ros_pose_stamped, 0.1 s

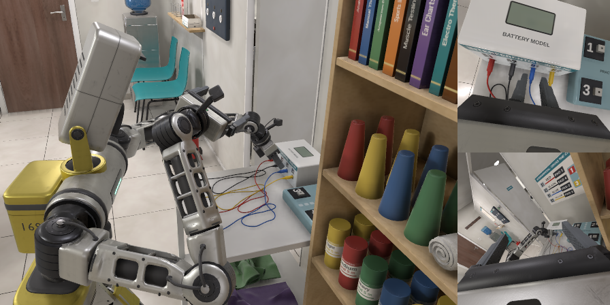R 370 42 1301, 49 87 -7, 77 -47 -42, 110. L 582 465 919, 53 14 -83, 26 -97 0, 26. Base. Camera 347 -863 1635, 3 89 -45, 100 -4 1
right_pose: {position: {x: 0.3702, y: 0.0420, z: 1.3011}, orientation: {x: -0.697, y: -0.222, z: -0.501, w: 0.462}}
right_gripper: {position: 0.1100}
left_pose: {position: {x: 0.5824, y: 0.4655, z: 0.9186}, orientation: {x: -0.949, y: -0.123, z: -0.286, w: 0.037}}
left_gripper: {position: 0.0257}
base: {forward: 0.0000, left: 0.0000, turn_left: 0.000}

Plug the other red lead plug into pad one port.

right_pose: {position: {x: 0.3703, y: 0.0418, z: 1.3010}, orientation: {x: -0.697, y: -0.222, z: -0.501, w: 0.462}}
left_pose: {position: {x: 0.5532, y: 0.4438, z: 0.9315}, orientation: {x: -0.966, y: -0.123, z: -0.226, w: 0.030}}
